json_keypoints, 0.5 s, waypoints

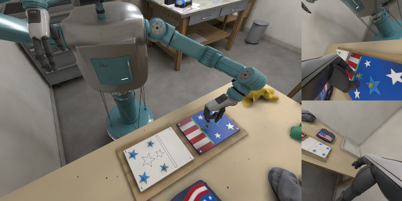R 359 -130 354, 0 0 -100, 100 0 0, 96, tips 15 -12 123, 21 106 124, 4 106 125. L 496 438 72, 20 7 -98, 2 100 7, 10, tips 16 -28 124, 16 -64 126, 6 -43 74. Camera 826 137 615, -66 6 -75, 12 99 -2
{"right": {"points": [359.0, -130.2, 473.6, 300.9, -130.1, 353.6, 416.9, -130.1, 353.6], "thumb": [15.0, -12.0, 123.1], "index": [21.2, 105.7, 124.2], "middle": [4.0, 106.3, 125.3]}, "left": {"points": [471.9, 429.5, 189.2, 496.8, 452.7, 73.1, 496.1, 422.6, 70.9], "thumb": [15.7, -28.4, 124.2], "index": [15.7, -64.0, 125.8], "middle": [6.2, -43.2, 74.1]}}

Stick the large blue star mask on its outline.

{"right": {"points": [359.2, -130.2, 473.5, 301.1, -130.2, 353.5, 417.1, -130.2, 353.5]}, "left": {"points": [457.9, 459.5, 184.9, 479.9, 483.7, 68.4, 477.8, 453.2, 65.7], "index": [15.5, -64.4, 125.9], "middle": [6.1, -43.1, 74.1]}}
